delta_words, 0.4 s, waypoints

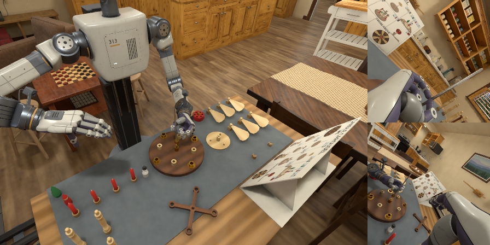R -270 455 427, 40 91 7, 90 -41 15, 96, tips 15 -12 123, 21 106 124, 4 106 125, -13 107 122, -28 104 102. L -22 602 588, -61 -9 -79, -79 1 61, 0, tips 19 -36 107, 20 -52 108, 6 -45 64, -10 -42 57, -22 -41 52. Base. Camera 746, 1 68 74, 100 -2 0

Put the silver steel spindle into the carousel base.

R right 0t500500500r500500500 L right 2 away 1 tipnear 3 tipleft 1 open 1t500497498i500504497m500500500r500500500l501501501
